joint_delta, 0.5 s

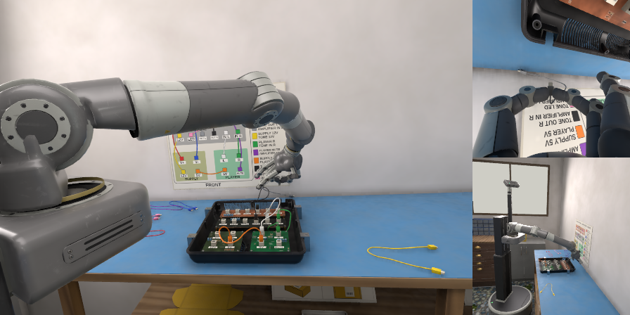R joints 30 84 54 45 -40 56 -151, 891 -30 107, 37 46 -81, -61 78 16, 4, tips 0 -16 158, 30 93 177, 0 12 161, -30 93 177. Torso joints 886. Base. Camera -128 -424 437, 85 50 -19, 49 -87 -8

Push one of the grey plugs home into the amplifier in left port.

R569436505710490428592496t500506496i500500500m500491495r500500500 T501 B500500500
